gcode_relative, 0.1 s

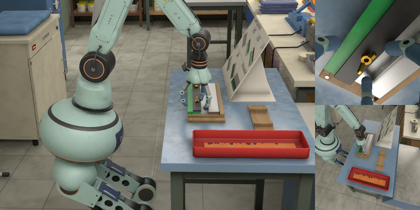R 348 -15 43, -2 6 -100, 99 14 -1, 70, tips 0 -47 147, 31 17 142, -41 22 147. Base. Camera 306 -1723 758, -6 92 -39, 100 6 -2

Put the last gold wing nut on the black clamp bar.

G91 G1 X0.0 Y0.0 Z0.0 A0.0 B0.0 C0.0 S89.8
M100 (index) 2.2 1.9 0.2
M100 (middle) 2.1 -0.8 -0.4
